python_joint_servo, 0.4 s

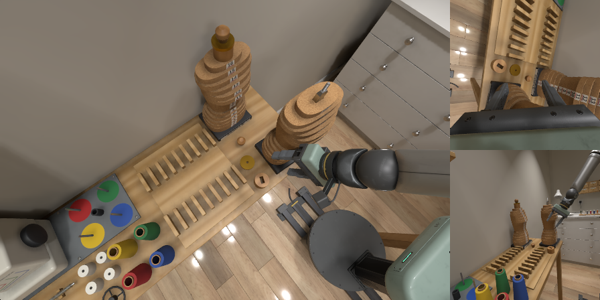R joints -29 22 -4 124 -30 -4 126, 533 235 211, 55 27 -79, 75 26 61, 66. Torso joints 542. Base. Camera 505 450 756, 28 -19 -94, -61 -79 -2
arm.servo_j([-0.501, 0.379, -0.071, 2.165, -0.528, -0.072, 2.196])
arm.gripper.move(0.066)
torso.move(0.542)
base.move(0.000, 0.000, 0.000)

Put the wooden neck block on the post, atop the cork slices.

arm.servo_j([-0.374, 0.638, 0.151, 1.874, -0.419, 0.375, 2.198])
